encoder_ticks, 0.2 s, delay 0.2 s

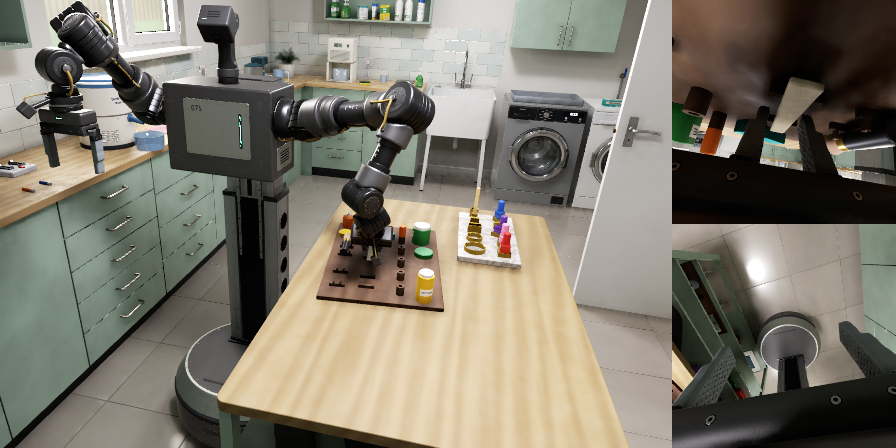R joints 132 -1 -127 67 -75 52 151, 585 -93 324, 0 0 -100, 0 -100 0, 110. L joints -54 123 0 120 -59 27 -43, 165 497 31, -70 -11 -71, 16 -99 0, 32. Torso joints 729. Base. Camera 1441 753 665, -88 -25 -40, -29 96 3
3547,2034,605,2808,1197,2645,3767,110,1429,3450,2052,3416,1379,2361,1562,32,729,0,0,2048

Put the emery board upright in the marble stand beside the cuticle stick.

3547,2034,605,2808,1197,2645,3767,110,1428,3451,2053,3416,1379,2360,1563,0,729,0,0,2048
